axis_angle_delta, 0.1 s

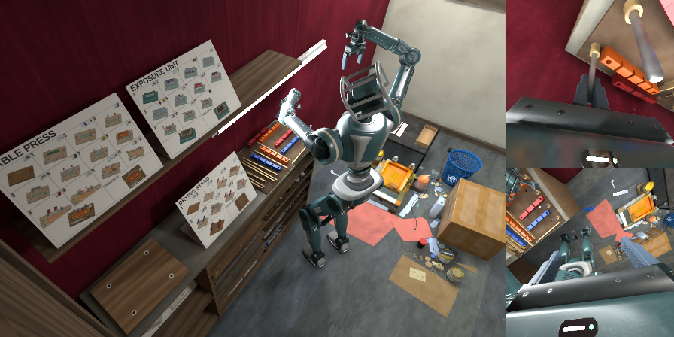R 372 -238 498, 0 0 -100, 0 -100 0, 110. L 635 61 93, 35 32 -88, -68 74 0, 9. Base. Camera -708 1103 1430, 57 -35 -74, -54 -84 -1

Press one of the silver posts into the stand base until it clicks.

right position: 0.0 0.0 0.0
left position: 0.1 -0.1 1.8; rotation: -0.58 -0.81 0.01 0.4; gripper: 0.0
base: 0.0 0.0 0.0
